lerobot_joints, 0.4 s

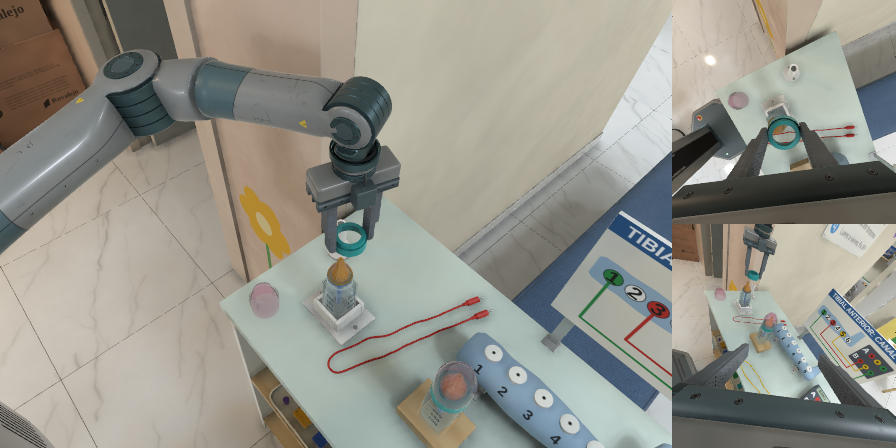R joints -15 68 71 127 -70 91 -23, 400 -476 355, 69 43 -59, 68 -67 30, 128. L joints 99 11 -83 81 -83 100 140, 633 -15 222, 1 0 -100, 93 -37 1, 57. Torso joints 638. Base. Camera 254 -329 878, 46 42 -79, 69 -72 2
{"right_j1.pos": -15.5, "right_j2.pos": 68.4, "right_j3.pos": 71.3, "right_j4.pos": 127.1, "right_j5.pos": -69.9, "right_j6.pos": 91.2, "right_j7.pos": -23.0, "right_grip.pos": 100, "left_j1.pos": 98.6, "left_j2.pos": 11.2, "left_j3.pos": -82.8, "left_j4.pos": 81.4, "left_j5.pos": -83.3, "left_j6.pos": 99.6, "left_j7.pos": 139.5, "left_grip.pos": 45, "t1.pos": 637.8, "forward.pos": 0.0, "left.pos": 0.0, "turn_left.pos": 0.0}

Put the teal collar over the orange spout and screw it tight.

{"right_j1.pos": -15.5, "right_j2.pos": 68.4, "right_j3.pos": 71.3, "right_j4.pos": 127.1, "right_j5.pos": -69.9, "right_j6.pos": 91.1, "right_j7.pos": -23.0, "right_grip.pos": 100, "left_j1.pos": 97.6, "left_j2.pos": 12.0, "left_j3.pos": -83.7, "left_j4.pos": 86.5, "left_j5.pos": -83.1, "left_j6.pos": 98.3, "left_j7.pos": 155.1, "left_grip.pos": 37, "t1.pos": 637.8, "forward.pos": 0.0, "left.pos": 0.0, "turn_left.pos": 0.0}
